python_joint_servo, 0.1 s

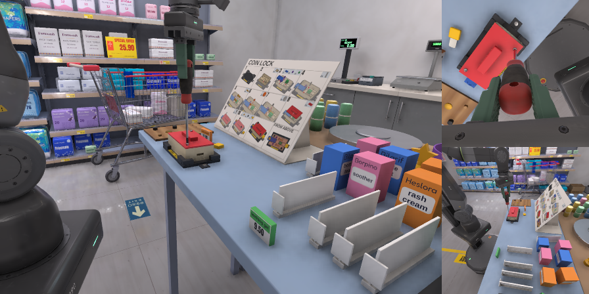R joints -41 8 87 -1 85 -114, 380 187 230, 1 -1 -100, -42 -91 1, 31. Torso joints 378. Base. Camera 370 -440 266, 14 93 -33, 99 -14 3
arm.servo_j([-0.713, 0.135, 1.516, -0.014, 1.490, -1.997])
arm.gripper.move(0.031)
torso.move(0.378)
base.move(0.000, 0.000, 0.000)

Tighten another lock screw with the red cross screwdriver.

arm.servo_j([-0.713, 0.138, 1.525, -0.014, 1.482, -1.736])
arm.gripper.move(0.000)
